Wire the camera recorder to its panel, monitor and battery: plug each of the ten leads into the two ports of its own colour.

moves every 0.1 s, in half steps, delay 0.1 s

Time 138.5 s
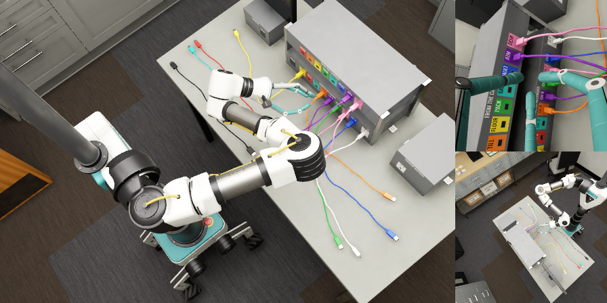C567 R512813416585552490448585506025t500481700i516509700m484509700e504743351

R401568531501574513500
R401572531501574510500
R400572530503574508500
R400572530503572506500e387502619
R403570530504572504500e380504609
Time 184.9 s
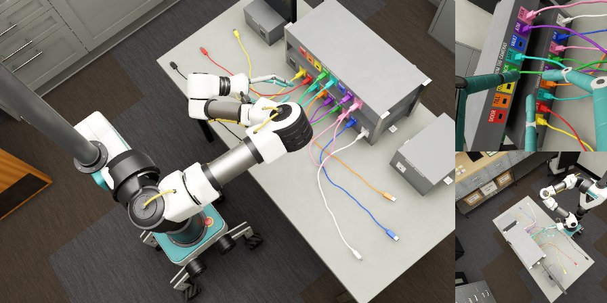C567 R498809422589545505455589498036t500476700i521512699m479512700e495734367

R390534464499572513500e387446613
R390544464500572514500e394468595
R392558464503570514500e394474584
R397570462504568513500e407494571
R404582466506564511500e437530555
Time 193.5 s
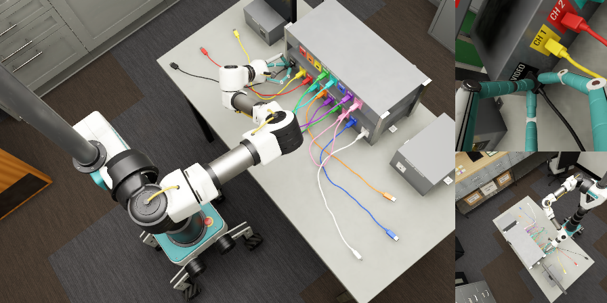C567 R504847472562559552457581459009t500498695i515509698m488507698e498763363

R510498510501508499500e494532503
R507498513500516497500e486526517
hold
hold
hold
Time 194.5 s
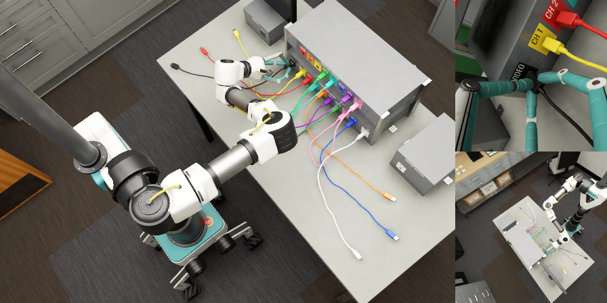C567 R503848473573559536449581471009t500498695i516509698m489507697e491770372

R504498518501534499500m530490487
R506496514501522499500
Rm530489487
Rt501501500
Rt501501500m528489488
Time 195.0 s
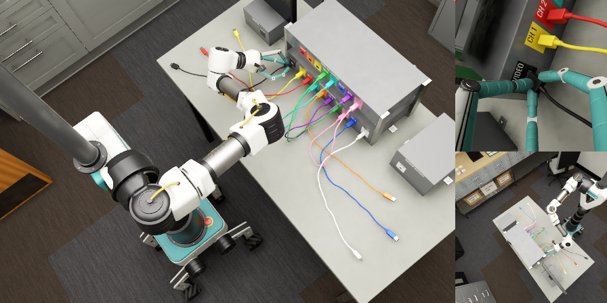C567 R503848474576559526446581477010t500497696i517508698m491508697e485773378

Rt501501500i466491487
R509498508501502499500t501501500
R507498510501508499500t501501499
R506498511501512499500t501501499
R501498510501512499500t501501500m527488488
R497498506501508496500t501500500i475491491m520491492
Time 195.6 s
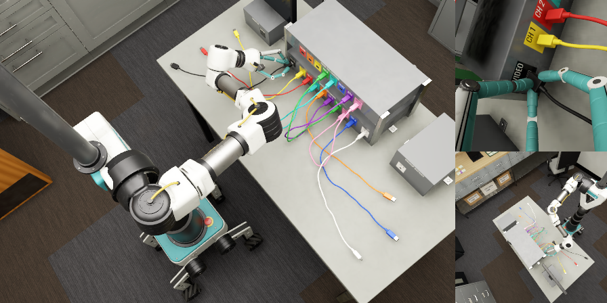C567 R502848474578559522444581480010t500497696i518507698m491507696e482774380

R496500504504502490500i490498498m507497498
R496502504506500483500i500501500m499501500
R496504501508498472500t500499500i500502500
R494506500510498465500t500498500i499501500m498501500
R489508497511496469500t500497500i499501499m497501500
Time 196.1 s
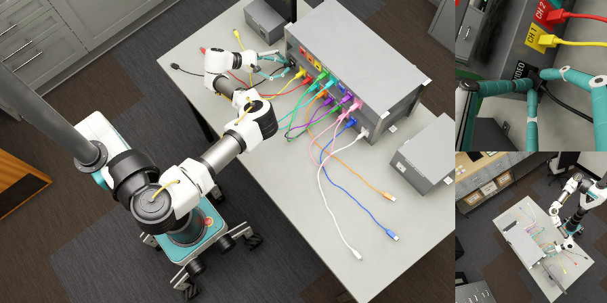C567 R503848474586544524459590484015t500495695i521509699m489508697e479778382

R482508493511496477500t500492501i503503500m494503501
R470514482511492480500t500486503i504505500m493503502
R462518476511488480500t500490504i501504501m497500503
R467512479510490484500t500501501i493498499m503497500
R482504487506494491500t500499501i499500501m500499501
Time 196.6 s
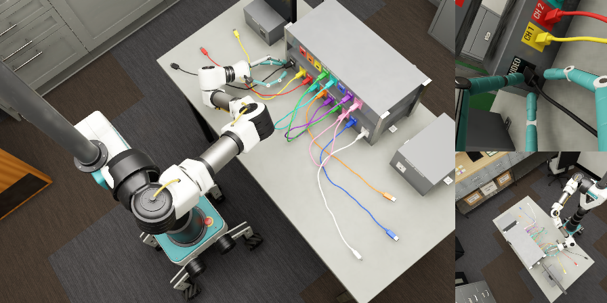C567 R497850471590529533472596490024t500485699i520512699m485509699e476783382

Rt500499500i497498500m500499500
R497498500t500497501i497498501m499500501
hold
Ri499500500m501500500
Ri498499500
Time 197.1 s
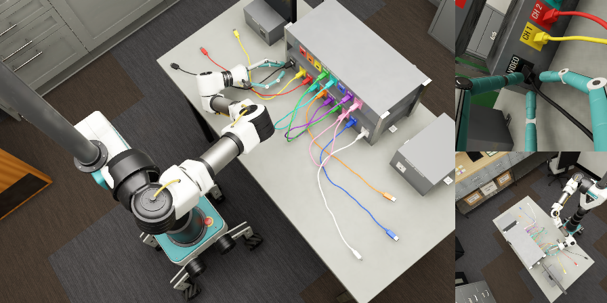C567 R497850471590529533473596490024t500482700i517510700m485509699e477784382

Rt500503500i497498500m502499500
R499498496503496503500t500503499i496497499m504498499
R499498493506494503500t500508498i491495497m509494497
R500498492t500504500i496498500m503498500
Ri498499501m502499501
Rt500502501i499499501
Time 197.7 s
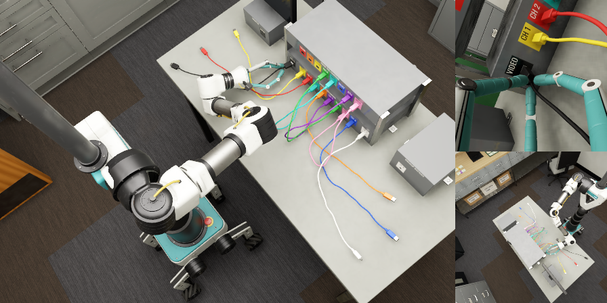C567 R497850470588529537472596492010t500488699i510506699m490505699e479783380

Rt500502499i497498499m503499499
Rt500508497i490494496m509494496
R499498501t500501500i499500500m501499500
R501498501t500504499i495497498m506497498
R504496504t500504499i494497498m507496498
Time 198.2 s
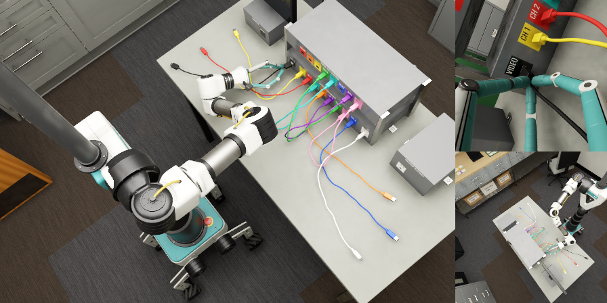C567 R497850470588529536472596492004t500492698i507504698m493504699e479783380

R510496504t500505499
R513494504500498500500
R517494500500490500500
R518494496499480499500e540494463
R523494491497474497500t500503499i493495498e551500446
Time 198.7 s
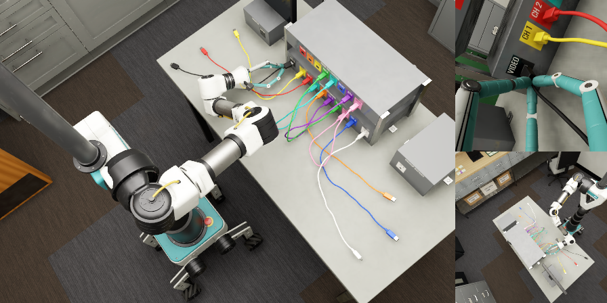C567 R498849471585530543472595489003t500494698i507505698m493506698e482782378

R524494487496472496500t500504498i492494497m508493497e552506436
R524492487496472496500t500505498i490493496m510493496e552506433
R524492487496472496500t500506498i489492496m511492495e548506432
R521494493497480497500t500507498i488492496m513491495e534504452
Rt500508497i487491495m514490494
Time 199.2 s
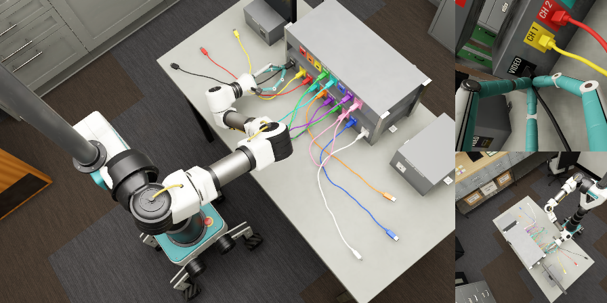C567 R499849468576530557477595481002t500495697i507505698m493506698e492783365

Rt500509497i485490494m515489494
hold
hold
R516494510501500499500e504502493
R521494513e504508487
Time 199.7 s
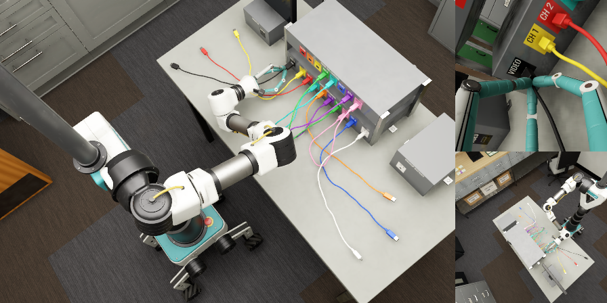C567 R499849468576530558477595481002t500495697i507506698m493506698e492784364

R523492517501506499500e496518496
R523492520500512497500e486524506
R517494514500508497500
R518494513501502499500
R521496510501498499500
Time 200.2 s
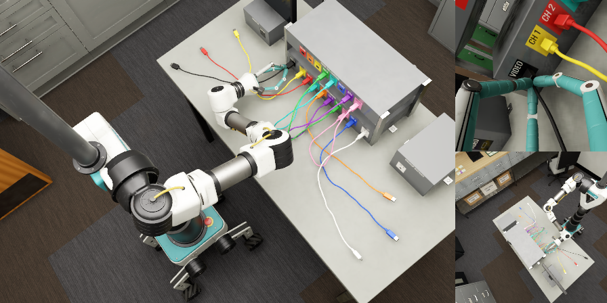C567 R500848469578530555476595481002t500496697i507506698m494506698e491787363

hold
R518496510
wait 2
R507496504t500506498i486490495m513490495
R496498499t500499500i494495498m505494498
R493498496t500490502i503500501m496500501
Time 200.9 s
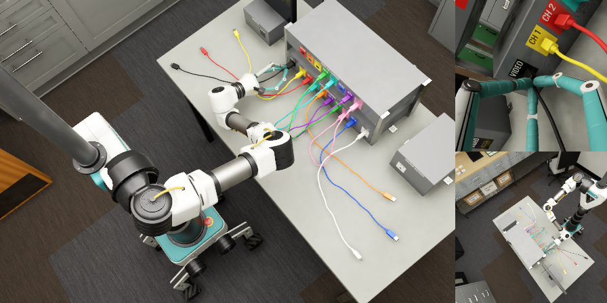C567 R500848469577530556477595481002t500495697i507506698m493506698e491787363

R493496496t500488502i507503501m492502501
R493494496t500490502i508504502m492503502
R490494496t500496501i505502501m495502501
R489488494i501500500m499501500
R487480493500498500500t500498500i502501500m498502500
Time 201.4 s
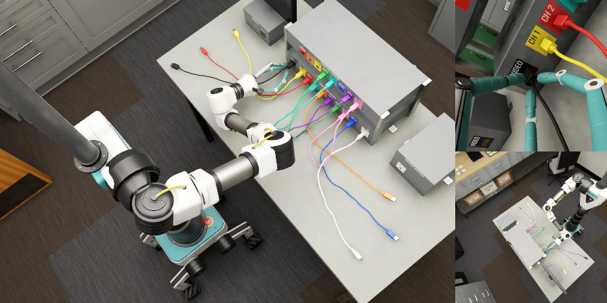C567 R499848468578529556477596482021t500483700i515508700m485508700e492788362

R484466490500494500500t500493500i506504500m494504500
R480456489499486501500t500493500i506504500
R466442489497474503500m496502500
R450436490496460504500e548432455
R426440495494446506500e549422450
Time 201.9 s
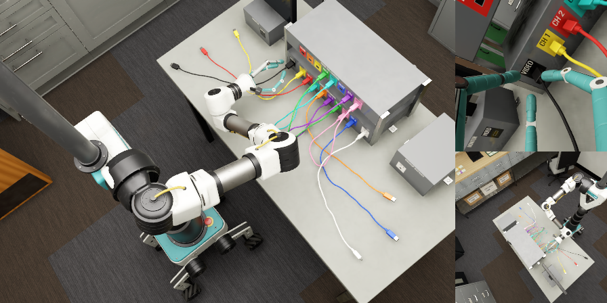C567 R493838467569532565478595477035t500476700i521512699m479512700e498780357

R405452499493436507500
R390472506490430507500e539450440
R384484512489426506500e531470441
R383496516487424504500e524476450
R383502519487424504500e518468467
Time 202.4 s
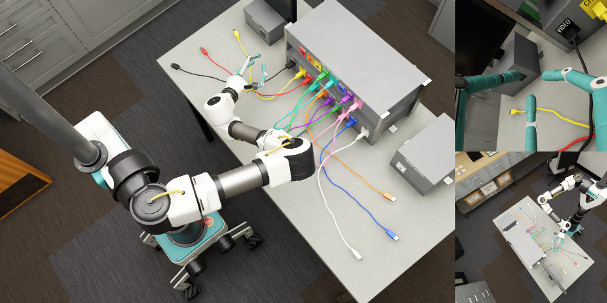C567 R468833469527539588490592462035t500476700i521512699m479512700e505769346

R381510520489424503500e511468486
R381512523487424501500e504472501
R383516524486424500500e497480517
R383512527487424499500e490490530
R381512529487424496500e482500544
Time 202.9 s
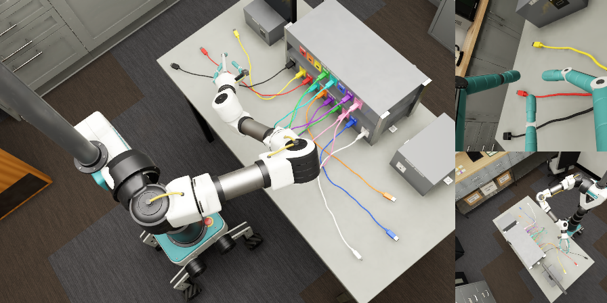C567 R440836474478548585513588454035t500476700i521512699m479512700e506764348

R381508529487424496500
R378504529489424494500
R381504529489426494500e452518585
R395514526490432493500e446528582
R417526521491442494500e445534575
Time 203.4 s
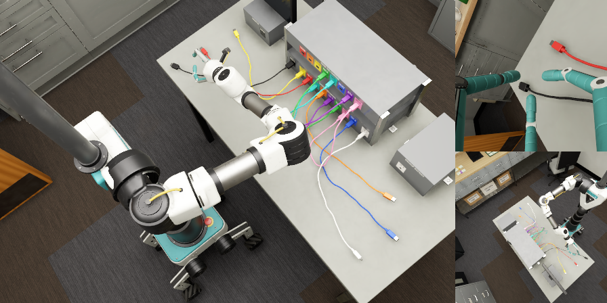C567 R412839479440556557541583462035t500476700i521512699m479512700e497765364

R443534514494456494500e452536557
R467534507497470497500e465534538
R486522503499484499500
hold
hold
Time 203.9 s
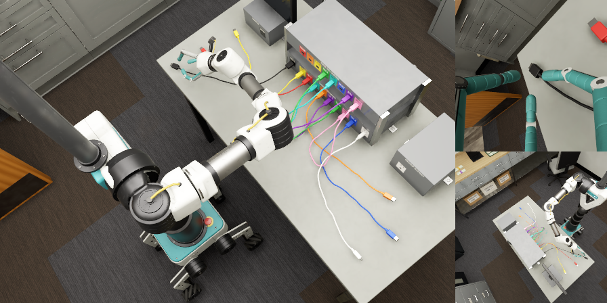C567 R405845479430558541550581470035t500476700i521512699m479512700e490771373

hold
R483510509
R468524518
R448544530500498497500
R439554536
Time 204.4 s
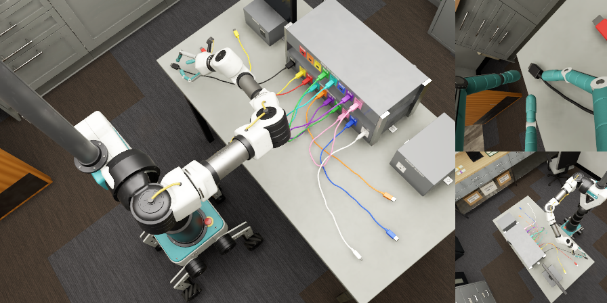C567 R401849482430559541551581470035t500476700i521512699m479512700e486774376

R442550533
R456542524t500503500i498499500m503498500
R475526514t500504499i496498499m505497499
R489514506t500510497i489493497m512493496
R496506501t500504500i498499501m503499500
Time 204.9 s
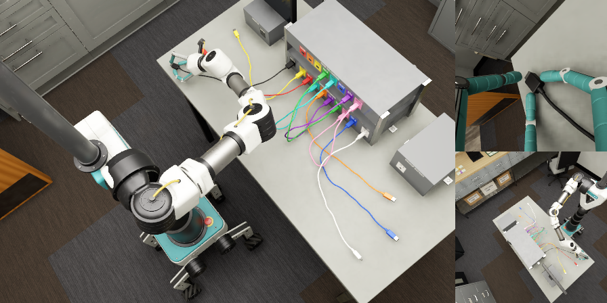C567 R393857487430559540551581471023t500481698i516509698m485508698e478781381

Rt500502501i502502501m498502501
Rt500501501
Rt500504501
Rt500501500i498501500m502500500
Rt500507497i489495497m511495497
Rt500514493i479490492m521489492
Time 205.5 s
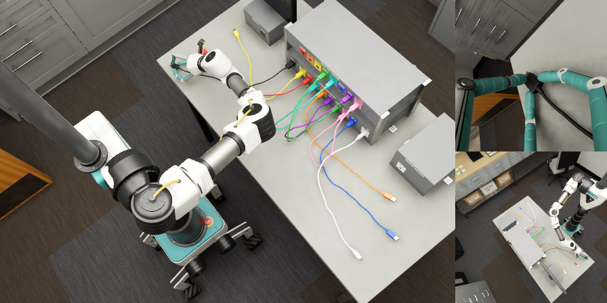C567 R393857487430559541551581471019t500486699i516507698m485507699e478781381

Rt500518492i474487489m526487488
Rt500512495
R497496500500502500500t500508497i474490489
R497486500500506500500m526491489
R501472499500510500500
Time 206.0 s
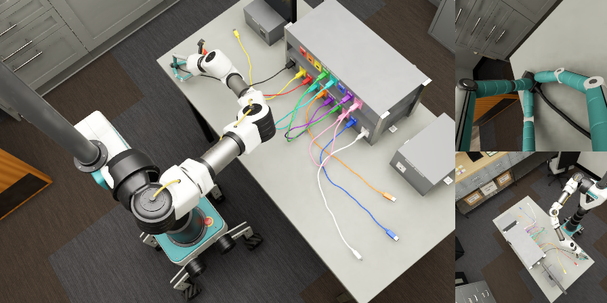C567 R392857487431559541551581470008t500496694i514504698m487503698e479781381

R508454497501520501500
R523442500503534503500t500507498
R544442501504550504500i473491489
R564450504506562506500
R579464505507572507500m526492489
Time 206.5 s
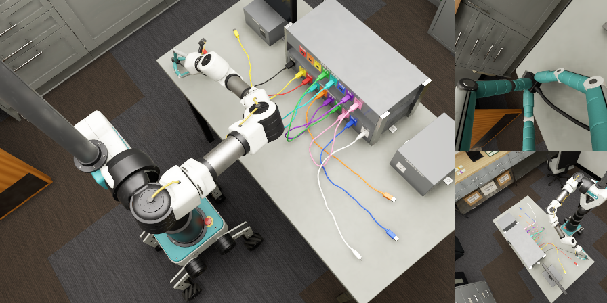C567 R398847488441557557542582461009t500495695i514504698m487503698e487769376

R591474508507576507500e524440484
R596482511507578504500m527492489e507442501
R596486514504578501500e492446517
R595488515504578499500i473492489e482464524
R595488518503580497500e479496524
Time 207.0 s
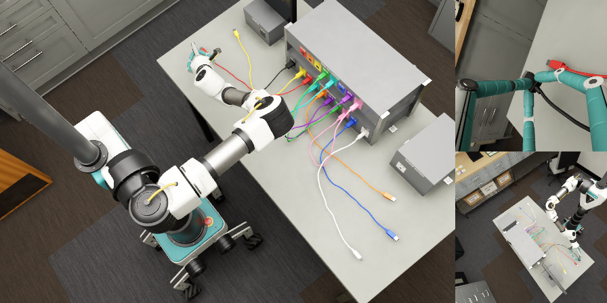C567 R421842492479552583512585449009t500496695i514504698m487503698e489757377

R596488520501580499500m527493489e475516526
R595492521499580499500e465518535
R595492524499580499500i472492489
R592496527496580499500e449534545
R593502531494578500500m528493489e446558540
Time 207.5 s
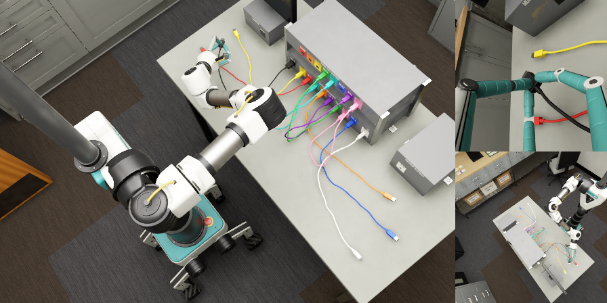C567 R446840496528552581482585451008t500496695i514504698m487503698e482760384

R595510532493576501500t500506498
R588522534494566503500
R575530538496554501500m528493488e432562537
R557532534499538501500e443570523
R538530527500524500500
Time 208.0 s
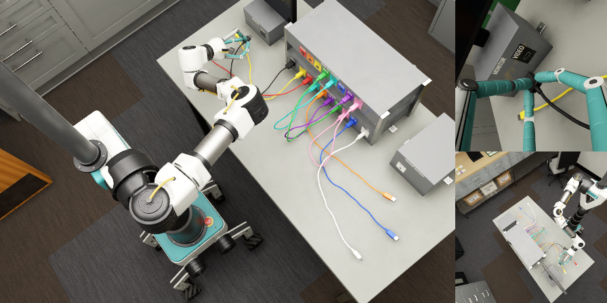C567 R467844502562556555459583463008t500496695i514504698m487504698e469773391

R521518515501512499500i471493488
hold
Rm529494488
R499500499500500500500
hold
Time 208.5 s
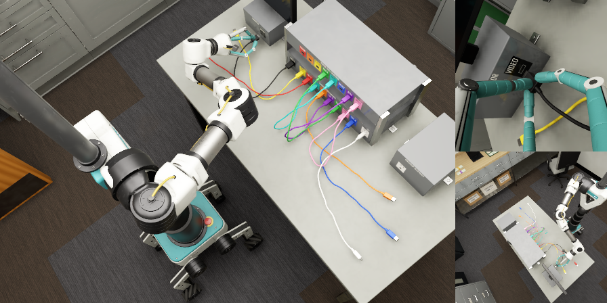C567 R472848504566556550456583466008t500496695i514505698m487504698e466777392

R500498500
R507498504496500501500
R514498511492500503500t500505499
R516498513492500503500
R513498510
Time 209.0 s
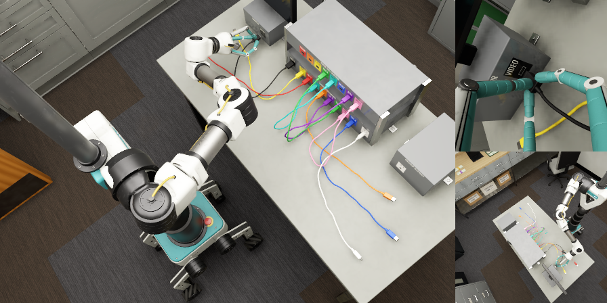C567 R474848506565559548455581463008t500496695i514505698m487504698e465777393

R509498508m530494488
R507498507
R506498506i471493488m529494488
R509496506t500504498m528494488
R511498506
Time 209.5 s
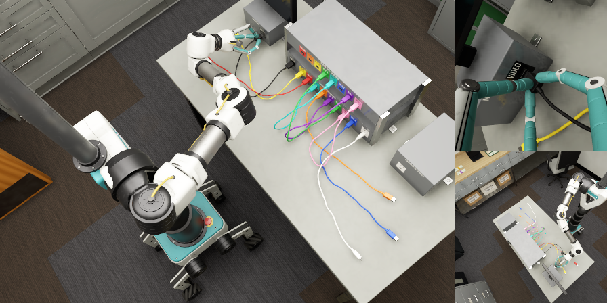C567 R475848507565559548454581462008t500498695i514506698m488506698e464777393

R513496507i471492488
R513496507t500502500m528492488
R516496507t500501500
R517498508
R518498510
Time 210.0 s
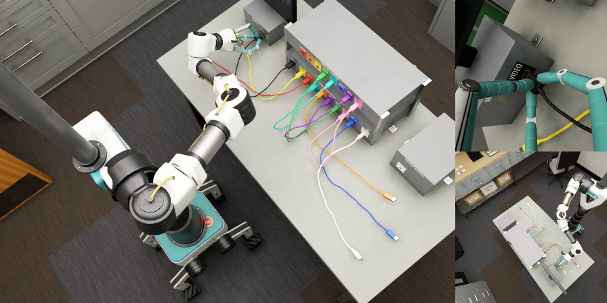C567 R475848507565559548454580462008t500499694i514508697m488507697e464776393

R518498510501500499500m528491489
Rt500505497i475485490m524486490
hold
Ri475489490m524490490
Rt500506498i475493491m525493491
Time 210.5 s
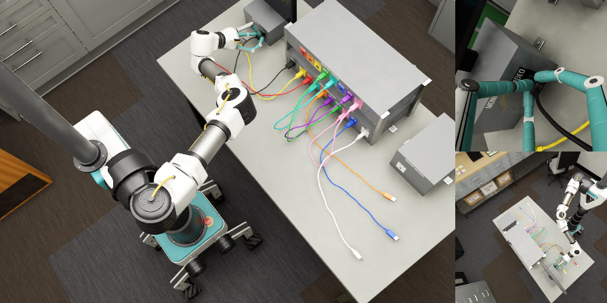C567 R478848508565559548454580462006t500499693i515503697m488502697e464776393

Ri475494491
Rm525494490
Ri474493491
Rm526494490
hold
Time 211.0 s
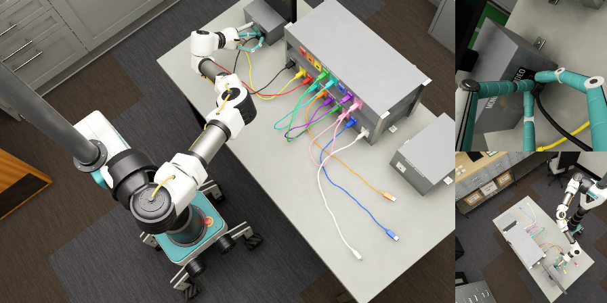C567 R478848508565559548454581462006t500499694i515504698m488504697e465776393

R497500497
R489504489501500501500i473493490
R480512483504502501500m526494490
R474518477
R474524477t500504499m527494490
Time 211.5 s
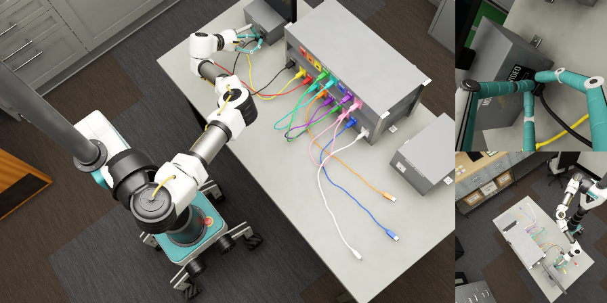C567 R475850506565559548453581464006t500500693i515504698m488504697e465778392

R477526480501500501500
R482528482i472493489m527495489
R483530486t500503498
R486526489m528495489
R490516493
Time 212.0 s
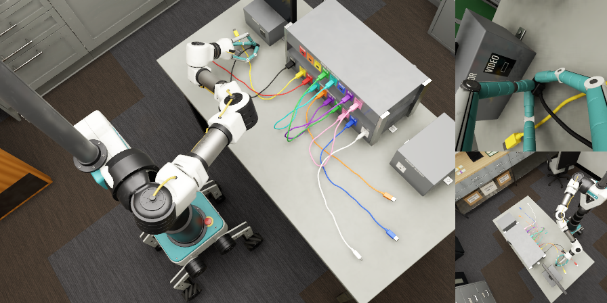C567 R471856502565559549453581465006t500499693i515503697m488503697e465782391

Rt500503499
Ri471495490
hold
Rt500502499
R497498500500500500500i471495489m529496488
hold
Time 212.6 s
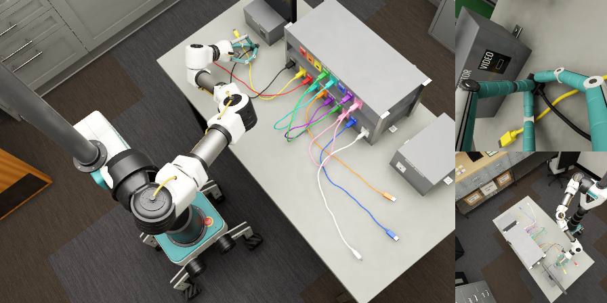C567 R471856502565559549453581465006t500499693i514503697m488503697e465782391

hold
Rt500502500i471496490m529496489
hold
R497498500t500501500
Ri470496489
Rm530496488
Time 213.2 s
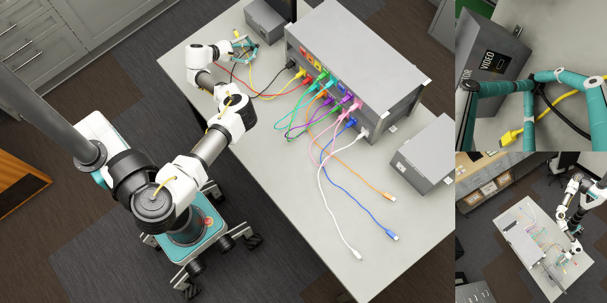C567 R471856502565558549453581465006t500499694i515503698m488503697e465782391

hold
Rt500501500i483496494m517496494
Rt500501500i497500499m503500499
R499500499t500499500i500501500m499501500
R499502499t500498500i501501500m499501500
R499504499t500499500i499500500m501500500
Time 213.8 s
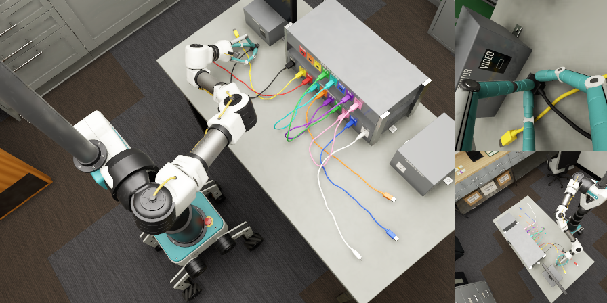C567 R471857502564559549453581465010t500498694i517504698m486504698e465782391

R496502496t500499500i500501500m501500500
R494502494t500493501i504504500m496504500
R494500494t500485504i506507501m494507501
Rt500484504i504507501m494508501
Rt500490503i503506502m497506502
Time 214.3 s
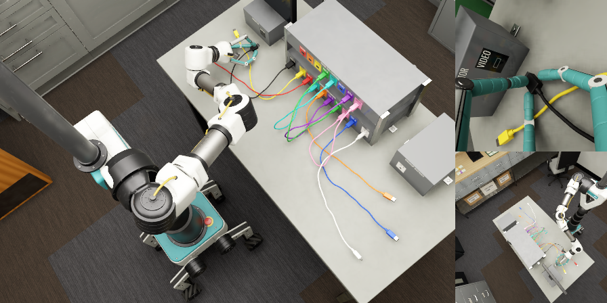C567 R470857501565559549453581465026t500483698i520507698m481508698e465783391

Rt500496501i502507502
Rt500498501i502507502m498506502
R497502500t500500501i498503501m501503501
R497504503497504500500t500504499i494500499m506499499
R497504503497506500500t500511497i486495496m514494496
R497504503t500518494i478490492m522489492
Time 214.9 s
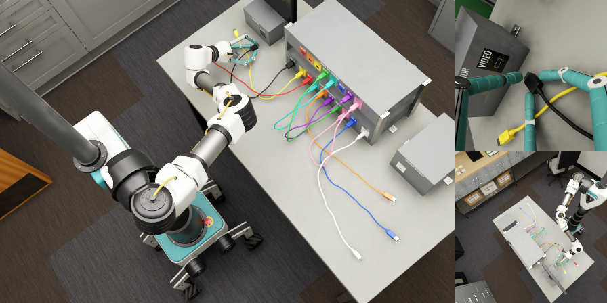C567 R470857502565559548453581465019t500484698i516507698m486506698e463783391

R497500500500504500500t500519493i475488490m525488490
Rt500514495i474489490m525489490
R497496500m526490490
hold
hold
hold
